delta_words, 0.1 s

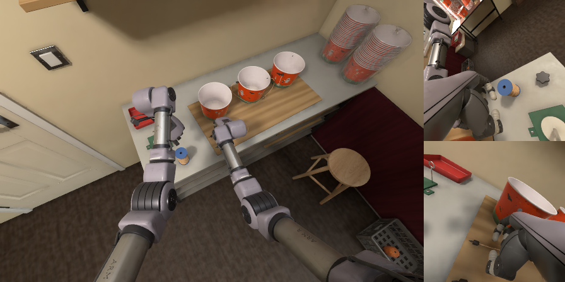R 35 814 425, -9 99 -5, -29 2 96, 9, tips 16 30 109, 22 63 109, 5 43 74, -11 40 66, -27 38 59. L -171 675 341, -9 94 32, -67 -30 68, 9, tips 15 -29 108, 22 -63 109, 5 -43 74, -11 -40 66, -27 -38 59. Base. Camera 859, 0 91 42, 100 0 0

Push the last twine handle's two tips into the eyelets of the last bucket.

R left 3 down 1 open 1t500500500i500500500m500500500r500500500l500501500 L right 0 tipaway 0 close 1t500500499i500500500m500500499r500500500l500500500
